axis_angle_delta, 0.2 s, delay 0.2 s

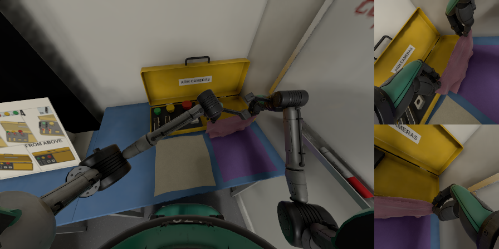R 523 -301 887, 6 0 -100, 99 -16 6, 0, tips 15 43 122, 23 56 125, 5 53 125, -10 43 56, -22 42 51. L 484 -119 886, 3 -2 -100, -93 36 -4, 0, tips 16 -44 123, 22 -56 127, 4 -57 124, -12 -50 122, -28 -52 110. Base. Head 0 46. Camera 123 0 1315, 62 0 -78, 0 -100 0

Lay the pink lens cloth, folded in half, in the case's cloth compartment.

right position: 4.5 -0.1 -2.3; rotation: -0.12 -0.99 0.04 2.2; thumb: 0.3 2.1 -1.0; index: -0.2 -1.4 -0.6; middle: 0.0 -1.1 -0.6; ring: 0.0 0.0 0.0; little: 0.0 0.0 0.0
left position: 4.4 0.0 -2.2; rotation: -0.34 -0.93 0.13 2.2; thumb: 0.1 -1.2 -0.5; index: -0.2 1.3 -0.5; middle: 0.0 0.1 0.0; little: 0.0 0.0 0.0
base: 0.0 0.0 0.0
